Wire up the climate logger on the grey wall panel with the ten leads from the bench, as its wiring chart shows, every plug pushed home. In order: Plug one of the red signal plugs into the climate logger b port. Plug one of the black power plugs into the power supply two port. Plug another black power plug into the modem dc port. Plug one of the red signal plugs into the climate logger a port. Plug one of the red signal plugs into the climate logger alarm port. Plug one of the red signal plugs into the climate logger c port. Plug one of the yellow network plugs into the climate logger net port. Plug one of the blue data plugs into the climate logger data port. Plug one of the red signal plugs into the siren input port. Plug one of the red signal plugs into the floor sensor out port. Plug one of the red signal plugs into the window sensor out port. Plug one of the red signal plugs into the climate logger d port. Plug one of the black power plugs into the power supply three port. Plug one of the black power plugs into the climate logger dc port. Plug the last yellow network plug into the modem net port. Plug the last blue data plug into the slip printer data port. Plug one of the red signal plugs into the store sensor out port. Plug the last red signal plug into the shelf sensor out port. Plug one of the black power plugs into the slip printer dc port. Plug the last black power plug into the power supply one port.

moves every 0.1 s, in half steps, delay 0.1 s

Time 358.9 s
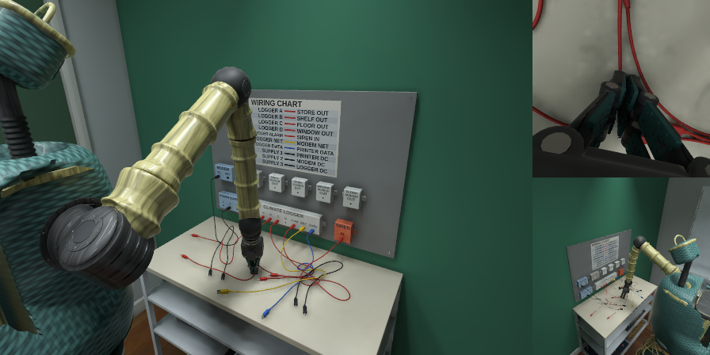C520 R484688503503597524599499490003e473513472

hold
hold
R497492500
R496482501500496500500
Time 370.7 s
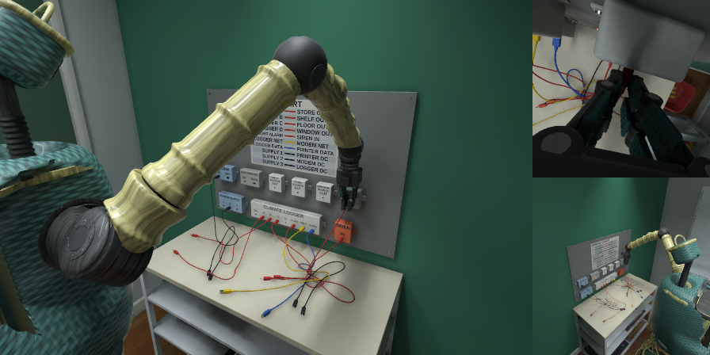C520 R574622505505600508584500445011e517501416

R500500503
hold
R500500503
hold
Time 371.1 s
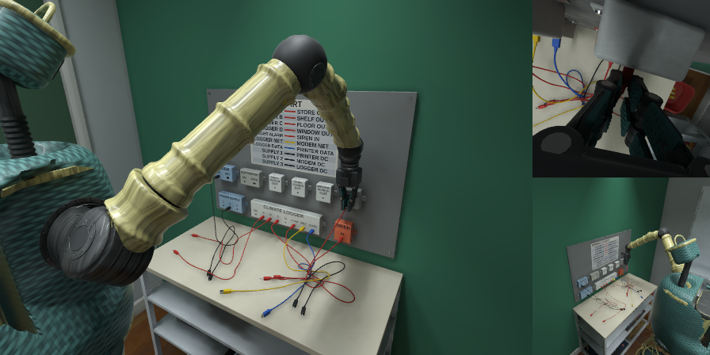C520 R574622505506599509584500445011e516500415

hold
R500500503502498499510
hold
hold
hold
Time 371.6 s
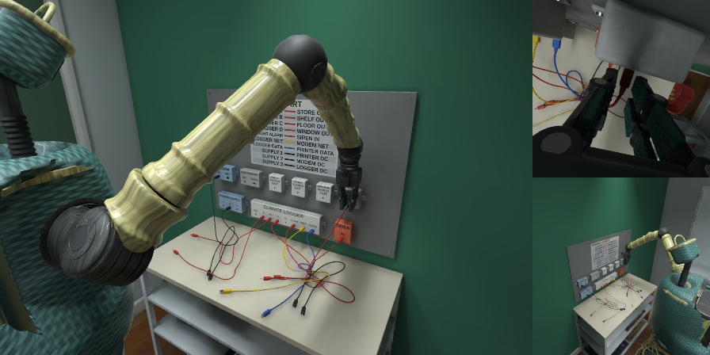C520 R574622506506599509584500446021e516500415

hold
hold
R498498501
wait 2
R496492495
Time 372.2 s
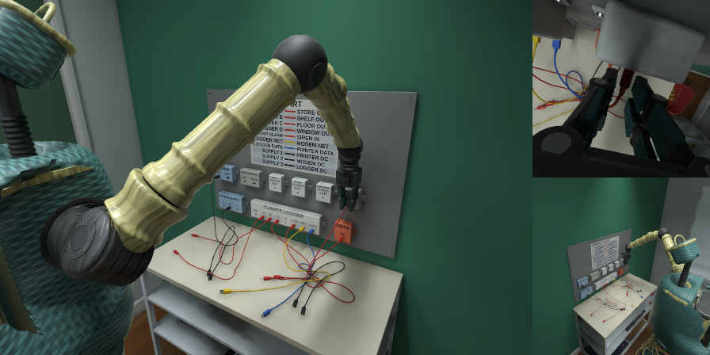C520 R574622506506599510584500446021e516500415

R491486486
R479476468
R463470450
R446474433500494500500
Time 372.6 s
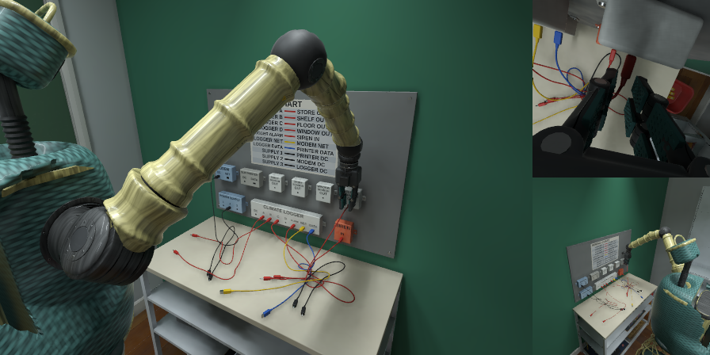C520 R572619501506599510584500446021e513494409

R437488428500484500500e484458428
R434514449498464501500e504484436
R433540473498444501503e524512457
R434562493498430501503e538532471
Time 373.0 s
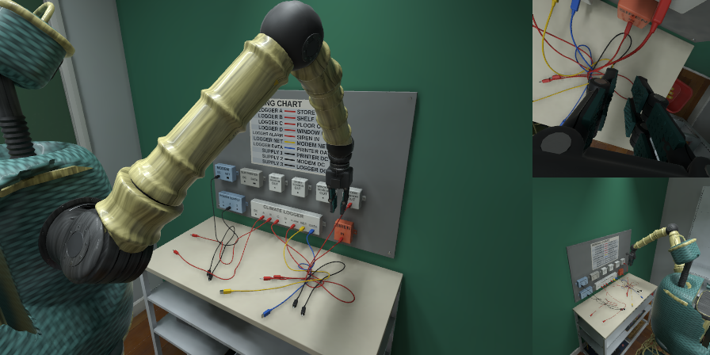C520 R558619488505599511593500463022e513489396

R433568504500424500500e546544483
R431568505500422500500e549552490
R430568506500420500500
R431570508501420502500
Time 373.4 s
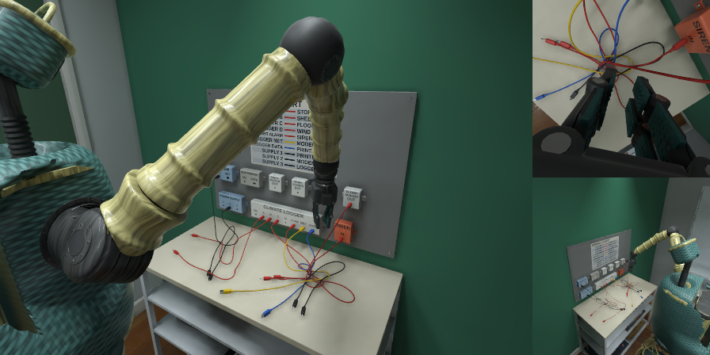C520 R543634488498599511598499520024e523499394

R433570507501420502503
R433570504501422502500
R431568505500422500500e534560521
R431568505500422500500
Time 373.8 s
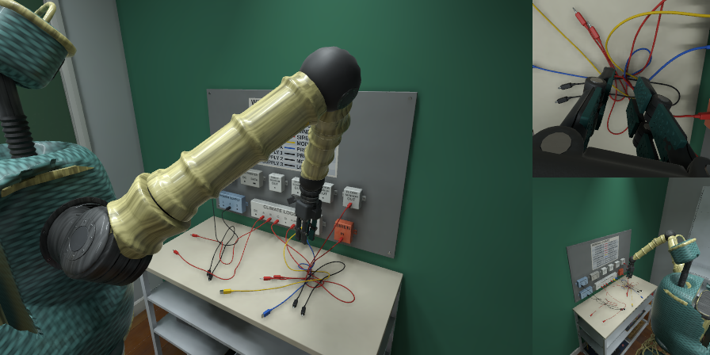C520 R529649490492599508569500572027e531512398

R433570507501422502500
R440572506501428502500
R450574505501440502500
R467576507501462502500
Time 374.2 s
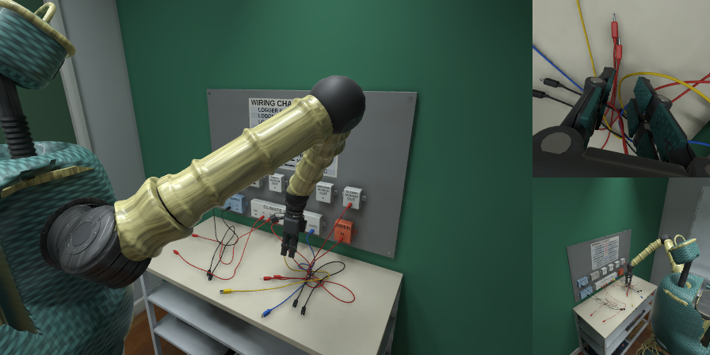C520 R515665491489599502520500598027e535524407

R482576507500482500500e509550545
R494558505500492500500
R498538504
R498516501
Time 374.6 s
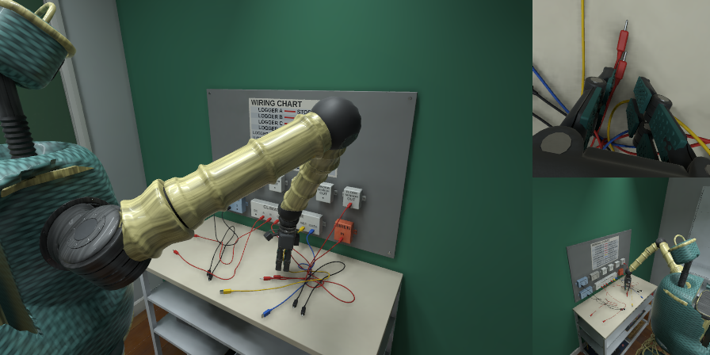C520 R512680492488599500506500600027e536532415

hold
R500498500
hold
hold
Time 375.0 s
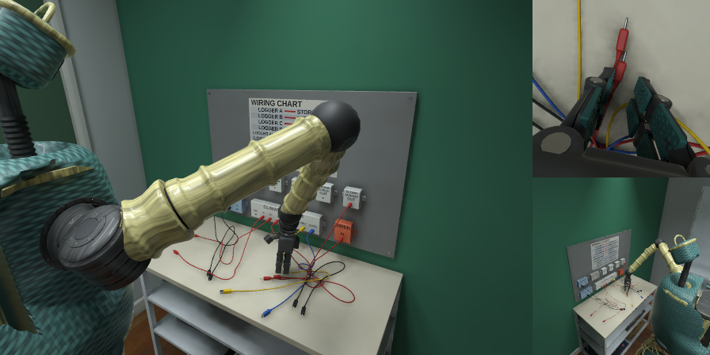C520 R512681492488599501506500600027e536533415

hold
R490498501501500502495
R480500498500500503492
R464500494499498506500
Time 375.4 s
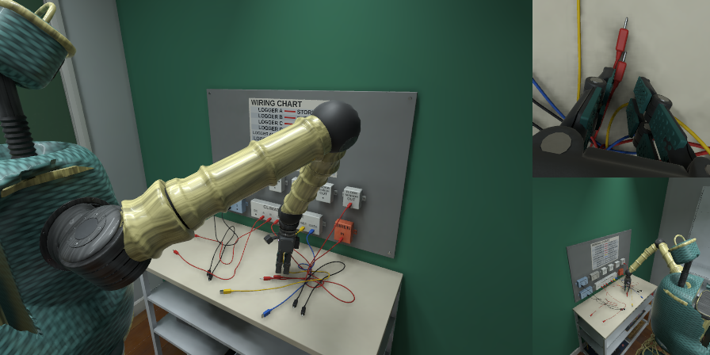C520 R511681492487599501506500600020e536533415

R447500492501494507500
R435502491501494510500
R434502493500494513500
R442508493501494510500
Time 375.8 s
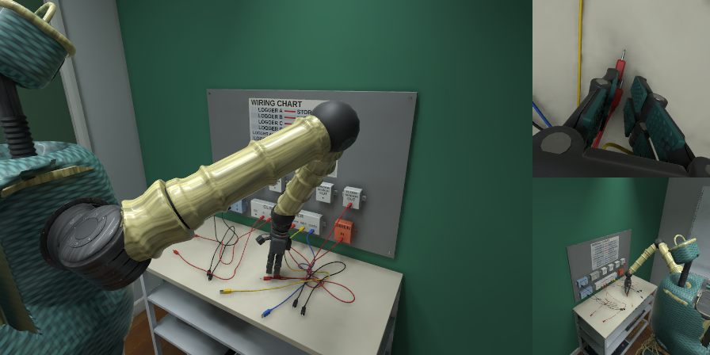C520 R499681490481598500503500600019e536534417

R455514493501496507500
R472522495499498506500e508524504
R489524499
R497522500
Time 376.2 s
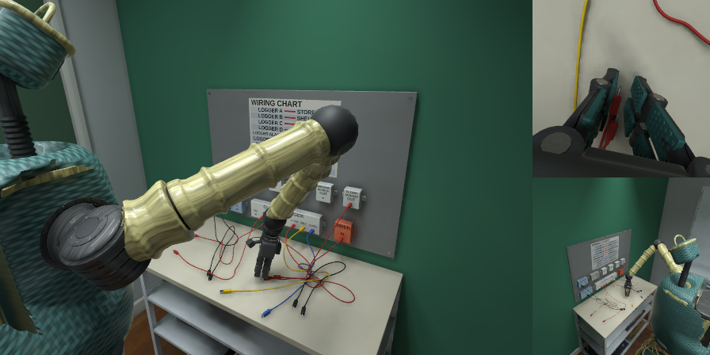C520 R491685489476597500500500600019e536538419

R498516501
hold
hold
hold
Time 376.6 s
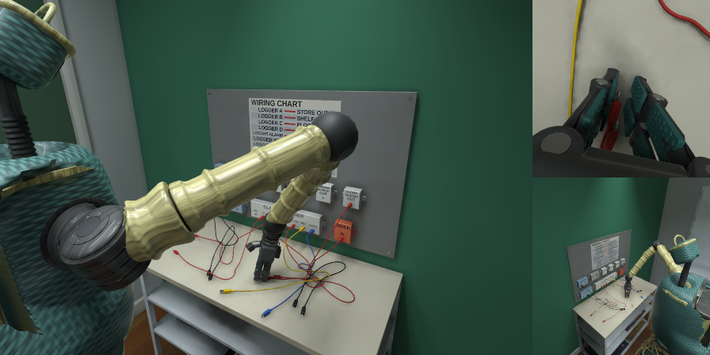C520 R491688490476597500500500600019e537539420

hold
R500500500500500500481
hold
hold
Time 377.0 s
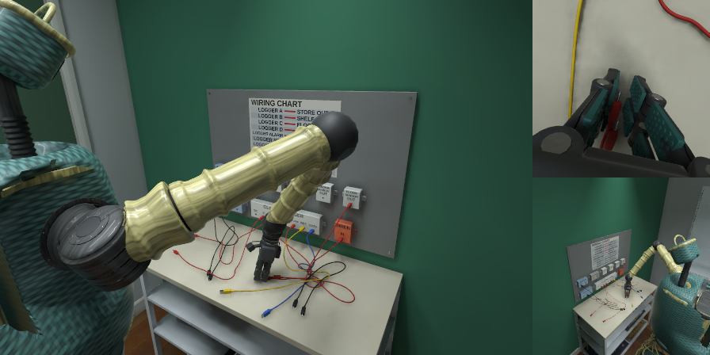C520 R491688489476597500500500600011e537539420

hold
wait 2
R499492496500498500500
R501482492500496500500
R502468483500492500500
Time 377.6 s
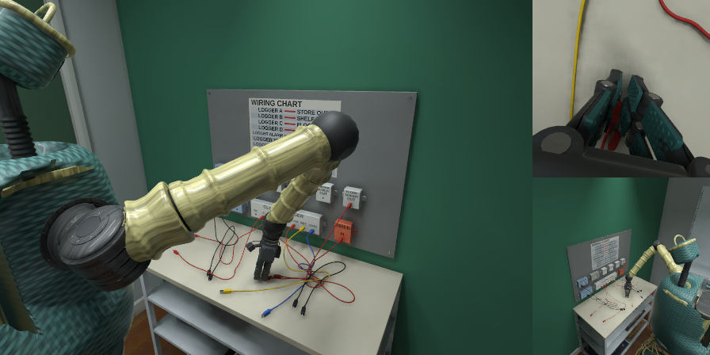C520 R491686489476597500498500600011e537538418

R504462473500486500500
R504468455500474500500
R507478440500466500500
R508492428500460500500
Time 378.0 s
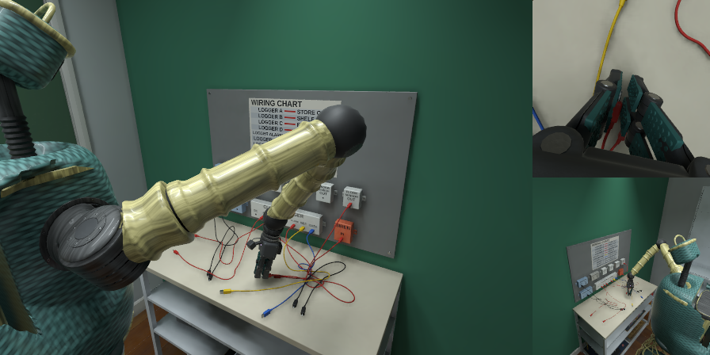C520 R492679479476597496481499598011e539534408

R509502427497460500500e517508449
R505514441497468500500
R504524461500478500500
R502530477500486500500
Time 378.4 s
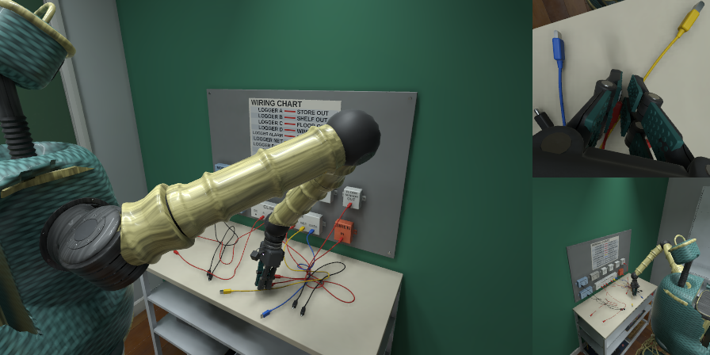C520 R494682467478597491458499591011e542536400

R500532487499492498500
R499524493499496498500
R500514497500498500500
R500506497
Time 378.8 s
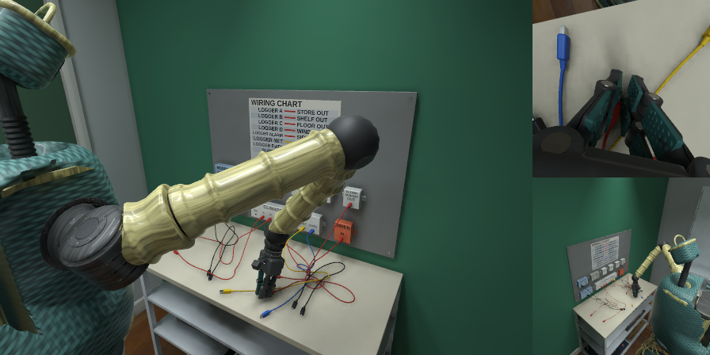C520 R494687465479597489454500589011e542539403

hold
hold
hold
R498500501500500500517
hold
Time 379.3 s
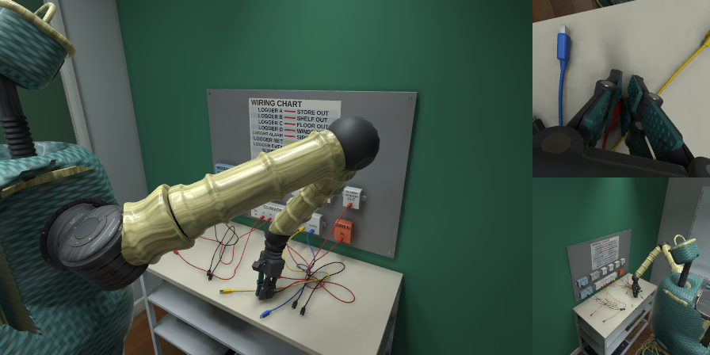C520 R494688464479597489454500589012e542539403

hold
hold
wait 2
R499488498
R499474498
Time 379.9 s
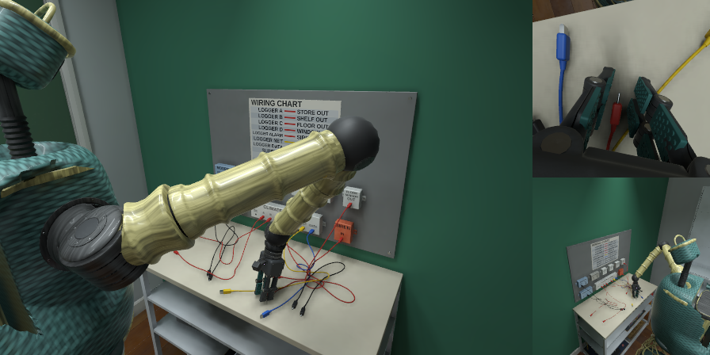C520 R494688464478597489454500589028e542539402

R500452500
R501432502e497466459
R507422512500508497500e494464458
R516426528500520497500
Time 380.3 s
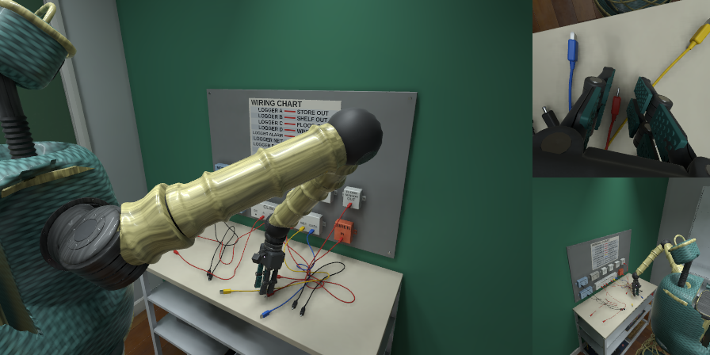C520 R494676465479597490455499589028e541532394

R537450560502540493500
R555478587502560490500
R562502599501568489500e477482566
R560522593500564487500e477494579
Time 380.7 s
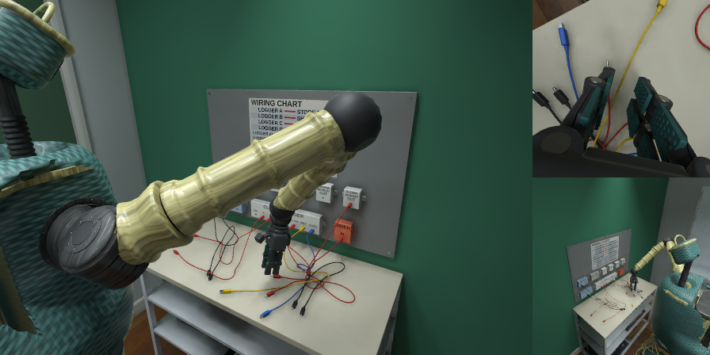C520 R503667479482598498488500599028e537526400

R544544568499546490500e482510578
R523560540501526494500e490524566
R510556521
R502542509
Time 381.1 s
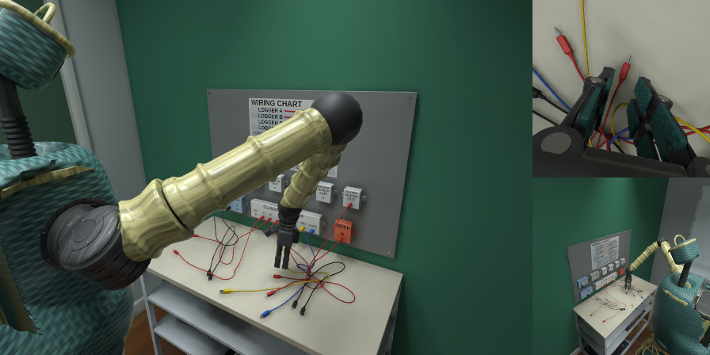C520 R512677492488599501517501598028e535530414

R500522500502500499500
hold
hold
hold
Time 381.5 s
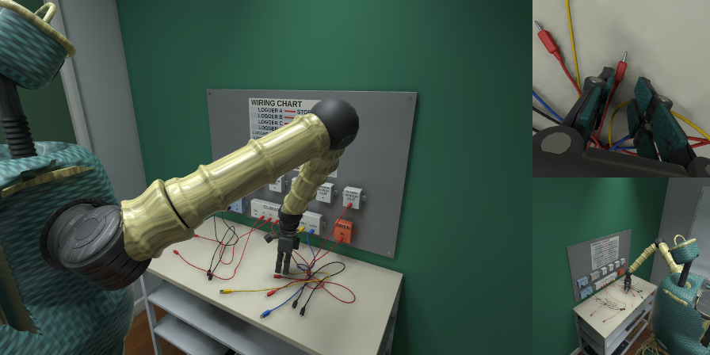C520 R512681492488599502518500598028e535531416

R486504499500500497495
R472510497499502496493
R470522499
R482532500500502497500
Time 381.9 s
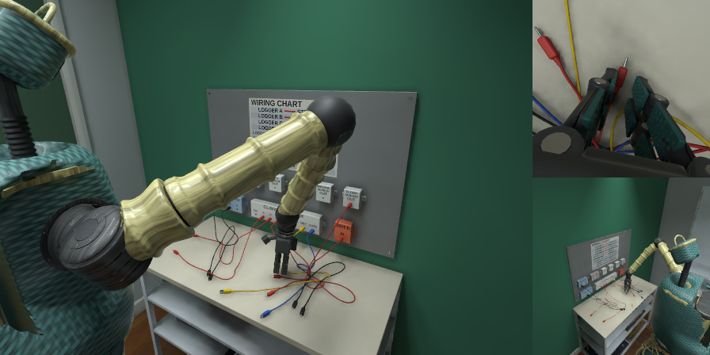C520 R508683492490599502518500598021e532530421

R502530496
R518522493
R529510494
R532502494
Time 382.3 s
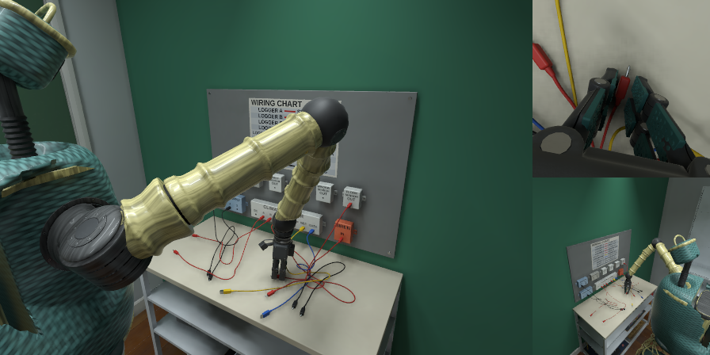C520 R510689491491600502519500598021e533533423

R523500496e515512480
R510504497
R498504501
R491504502
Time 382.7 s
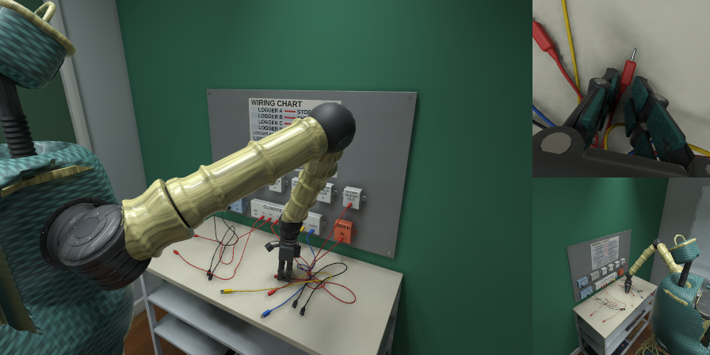C520 R514689490491600502519499598021e534534420

hold
hold
hold
R497504500500500500479
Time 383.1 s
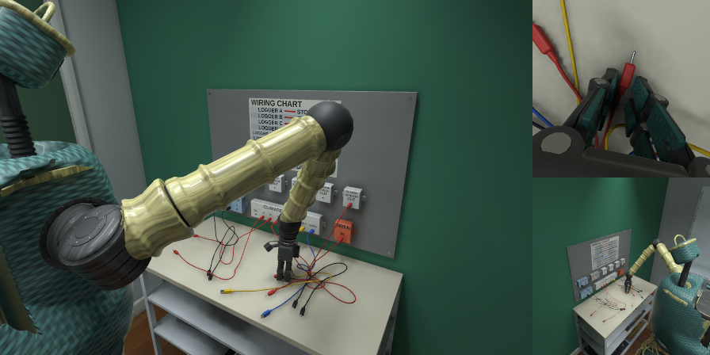C520 R513689491491600502519500598021e534534421

hold
hold
hold
hold
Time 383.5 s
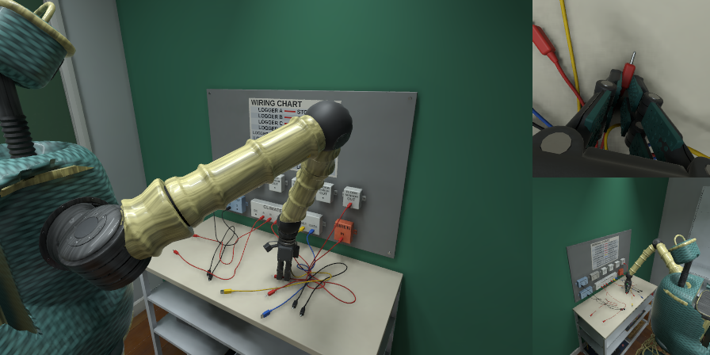C520 R513689490492600502519500598011e534533422

hold
hold
R498492501
R496480501
R484462503500504500500
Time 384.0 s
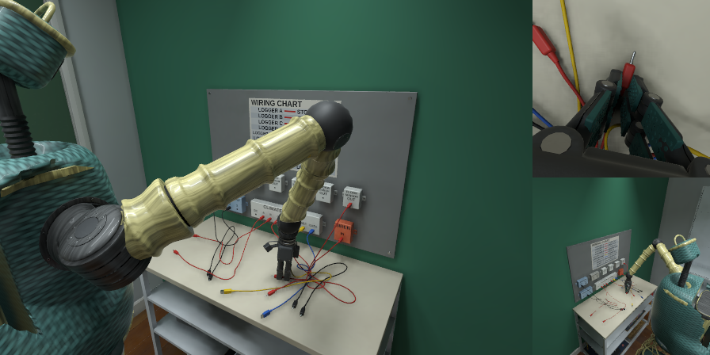C520 R513688491491600502519500598011e533532421

R467450507498508501500
R441448513498514501500
R418452517500520500500e456444532
R404452520500522500500
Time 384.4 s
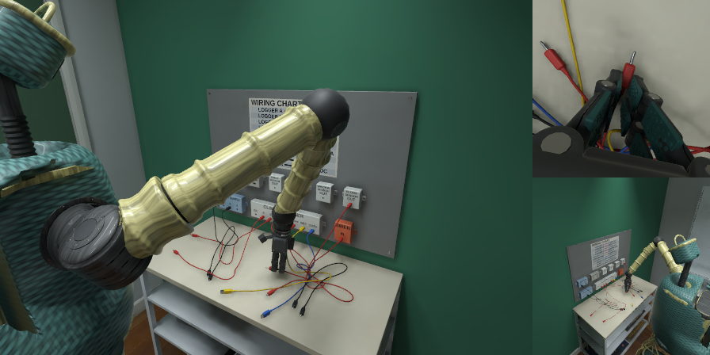C520 R503678492491600503527500596011e527522424

R397452521500524500500
R396454519498524501500
R399456519498524501500
R405454520498526501500
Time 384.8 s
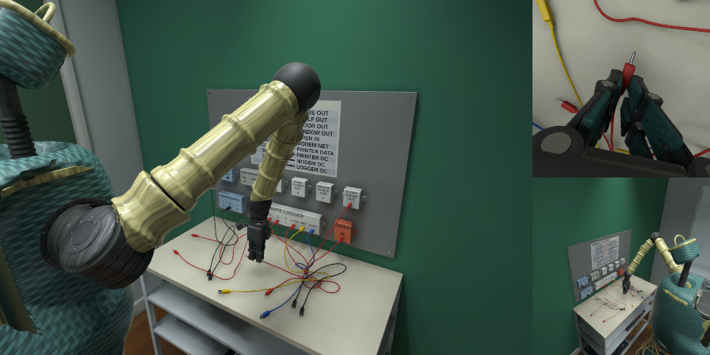C520 R481668497492600504544500590011e509507437

R416454518500528500500e429448531
R458452515501536502500e453454503
R508448509500544503500e478460474
R561444504500552503500e509466445
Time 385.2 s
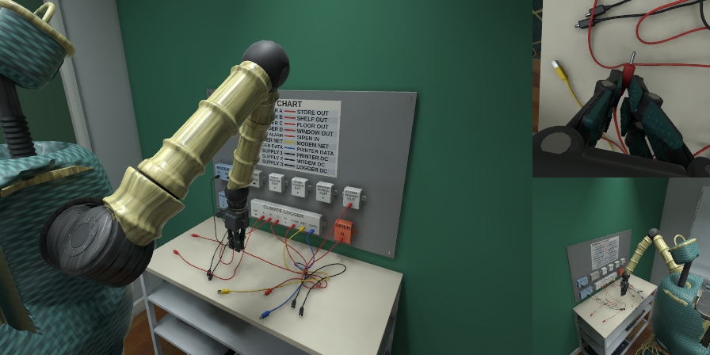C520 R468657501494600506565499576011e497496438

R598444502500560500500e523472431
R612444500499562498500
R613444502499562498500
R613442502499562498500
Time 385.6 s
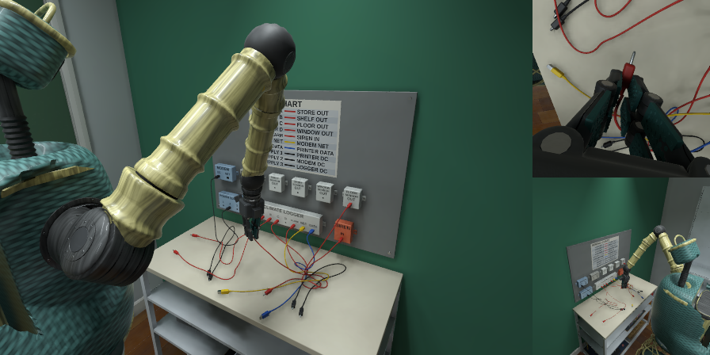C520 R489645501496600509591500541011e502491423

R613442502499562498500
R615442500499564498500
R615442500499564498500e495482473
R613442502499562498500e495486478
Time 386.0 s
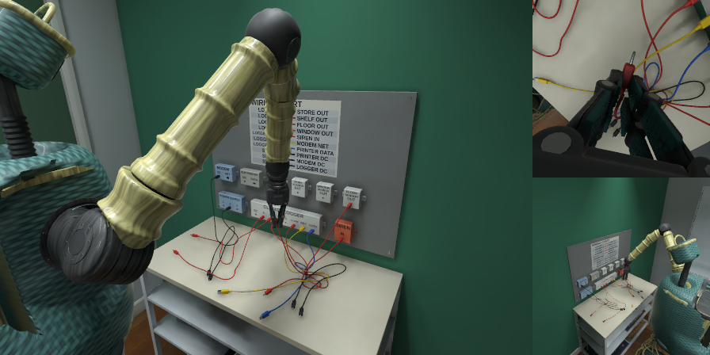C520 R514633501500600509600501494011e503486414

R610446504499560498500e492488491
R601456512499552498500e494498505
R589468522499542498500e498506520
R568490537499526498500e506520532
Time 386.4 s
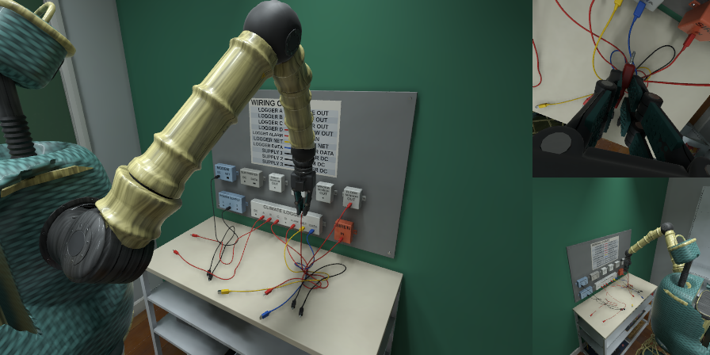C520 R537622503503600508589501454011e503486414

R548506546500510497500e512528539
R531512540500502497500e510526534
R516508526e507518520
R505502512
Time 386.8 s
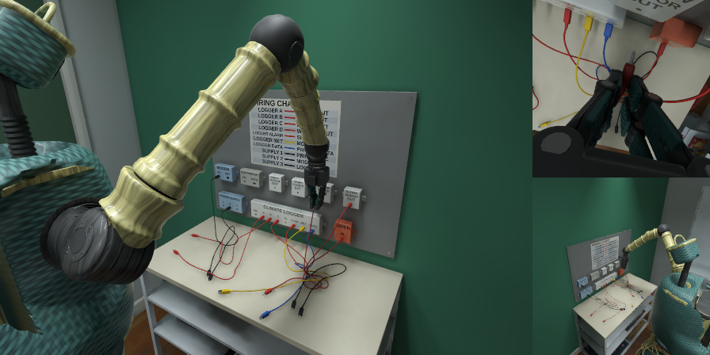C520 R547623511504600507584500446011e505491420

hold
R498498501
hold
hold
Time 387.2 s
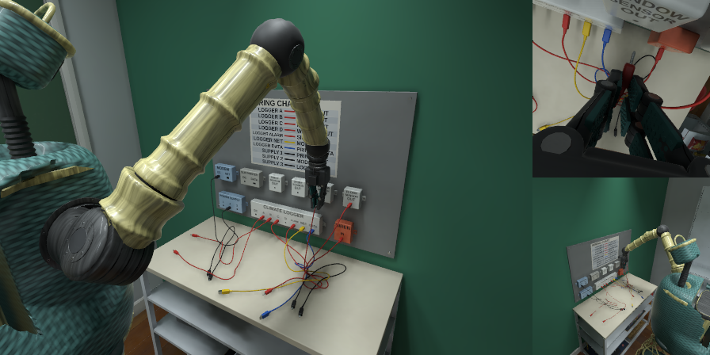C520 R547623512505600507585500447011e505492421

hold
R499498511500502500500
R500496521
R502496527
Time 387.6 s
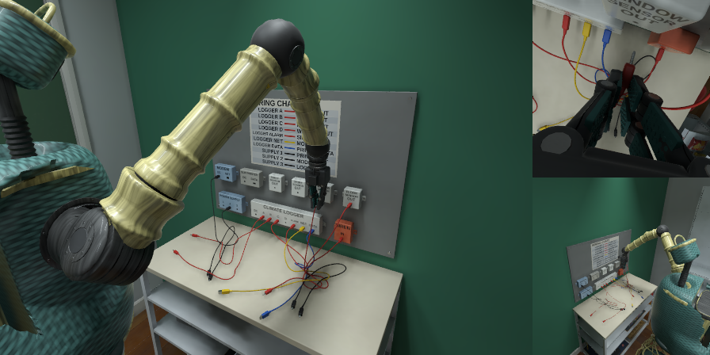C520 R547623513505600507584500446011e505492422

R506498526
R508498522
R510498518
R510498515
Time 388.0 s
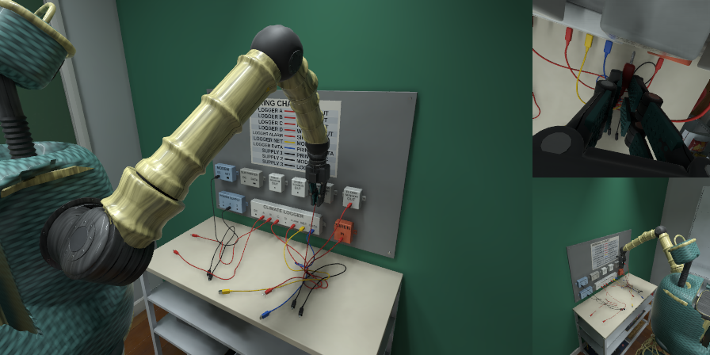C520 R548622518504600507584500446011e505495426

R507500512
R505500509
hold
hold
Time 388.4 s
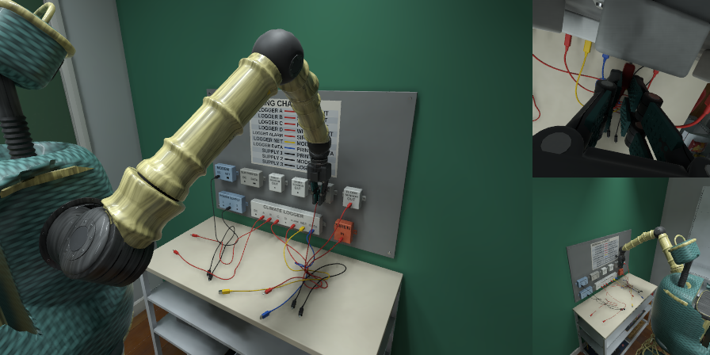C520 R550622520504600507584500446011e505496427

R501500504
R506500510
R510500518
R512500521
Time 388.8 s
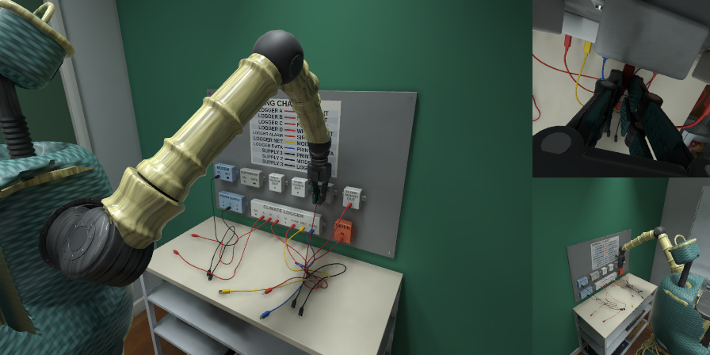C520 R550622521504600506584500446011e506497428

R511500519
R505500509
R503500503
R501500502
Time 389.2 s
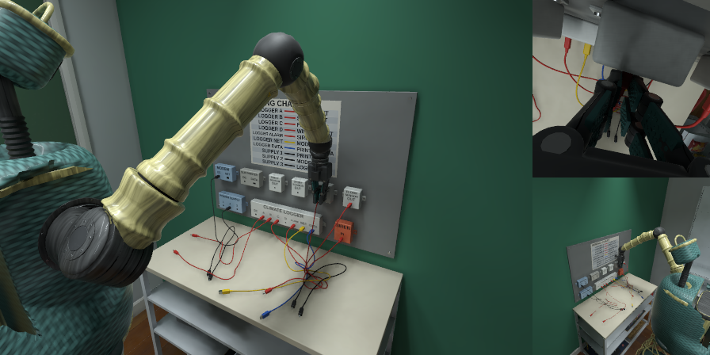C520 R550622521504600506584500446011e506497428

hold
hold
R500500503502500499510
hold
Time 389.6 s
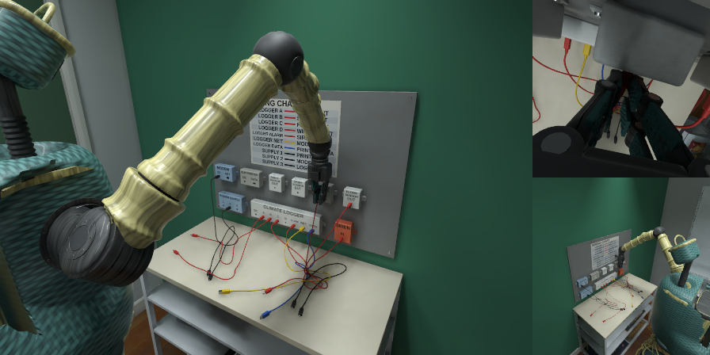C520 R551622522505600507584500446014e506497428

R498500501500500500500
hold
hold
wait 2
R496492495
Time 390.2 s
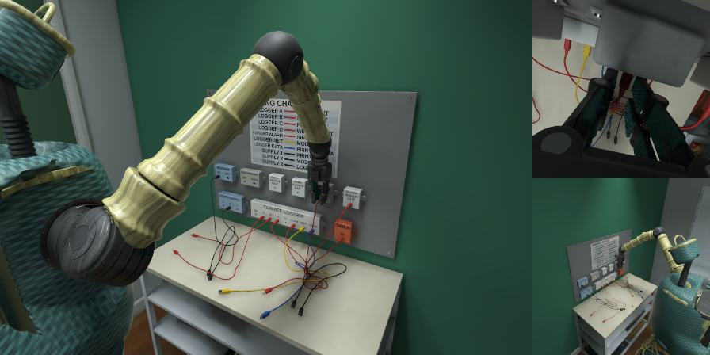C520 R550622522505600507584500446021e506497428

R491484486
R477474467
R462470445500498500500e486456449
R450474427500490500500e486452433
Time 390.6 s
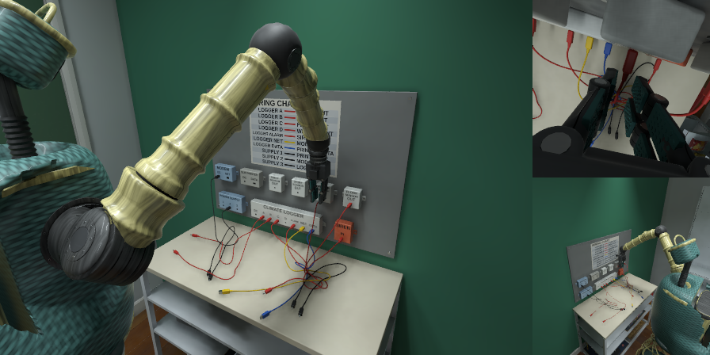C520 R546618515505600507584500446021e503490421

R445488421500480500500e491458430
R448512434500460500500e511482436
R453532453500438500500e535508445
R459548466498426501500e552530454
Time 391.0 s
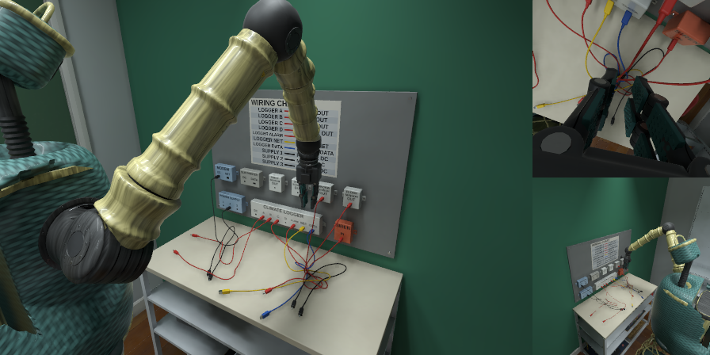C520 R535619501503600509596499473021e505485407

R461552472498420501503e561542457
R463552474500418500500
R463552474501418502500
R461554472501418502500
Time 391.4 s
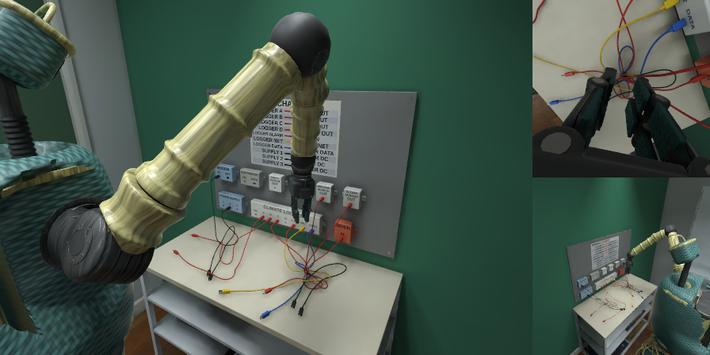C520 R527631495497600509594500533024e518495399

R461554472501416502500
R463552474501418502500e552560475
R463552474501418502500e549560480
R461552472501418502500e541558487
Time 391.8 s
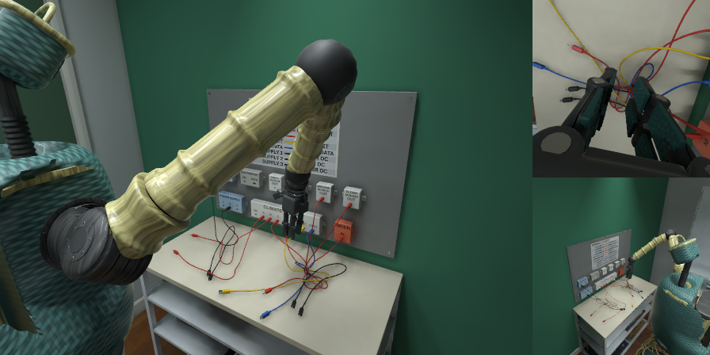C520 R519643489492599506556500583024e528507394

R460554474501418502503e536554493
R461552475500418500500e531552500
R463552474498418501500
R463552474500418503500
